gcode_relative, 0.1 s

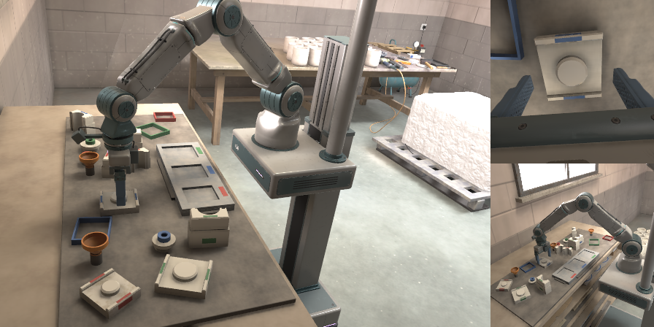R 602 215 61, 0 0 -100, -8 -100 0, 100. Base. Camera 698 1132 614, -38 -81 -45, -92 38 10

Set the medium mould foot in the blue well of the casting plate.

G91 G1 X1.0 Y0.5 Z-6.5
